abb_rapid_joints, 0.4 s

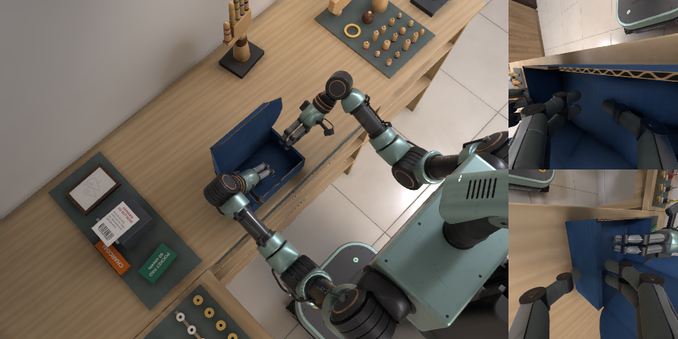R joints 19 0 94 44 -101 -73, 528 -78 69, 10 69 -72, 2 72 69, 34, tips 0 -26 146, 12 25 147, -12 25 147. L joints 21 -5 85 37 -104 -84, 514 52 28, -4 -65 -76, 9 75 -65, 29, tips 0 21 142, 12 -25 146, -12 -25 147. Torso joints 682. Base. Camera 158 432 1402, 27 -26 -93, -71 -71 -1
T_ROB_R: MoveAbsJ [19.3,0.1,93.9,44.5,-100.9,-72.8], vmax, fine, tool0;
T_ROB_R: g_MoveTo 33.8;
T_ROB_R: Set_thumb [0.0,-26.1,145.6];
T_ROB_R: Set_index [11.5,24.5,146.6];
T_ROB_R: Set_middle [-11.5,25.0,146.5];
T_ROB_L: MoveAbsJ [21.4,-4.9,84.6,37.3,-104.1,-84.3], vmax, fine, tool0;
T_ROB_L: g_MoveTo 29.0;
T_ROB_L: Set_thumb [0.0,21.0,142.4];
T_ROB_L: Set_index [11.5,-25.4,146.4];
T_ROB_L: Set_middle [-11.5,-24.8,146.6];
Set_torso [682.4];
Set_base [0.0,0.0,0.0];

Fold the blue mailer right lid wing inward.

T_ROB_R: MoveAbsJ [20.7,2.3,96.8,49.0,-102.4,-69.0], vmax, fine, tool0;
T_ROB_R: g_MoveTo 34.2;
T_ROB_R: Set_thumb [0.0,-26.0,145.6];
T_ROB_R: Set_index [11.5,25.5,146.6];
T_ROB_R: Set_middle [-11.5,25.7,146.5];
T_ROB_L: MoveAbsJ [21.2,-4.5,81.7,37.9,-102.1,-85.7], vmax, fine, tool0;
T_ROB_L: g_MoveTo 68.9;
T_ROB_L: Set_thumb [0.0,60.7,145.9];
T_ROB_L: Set_index [11.5,-26.0,146.0];
T_ROB_L: Set_middle [-11.5,-25.5,146.2];
Set_torso [681.1];
Set_base [0.0,-0.1,0.0];
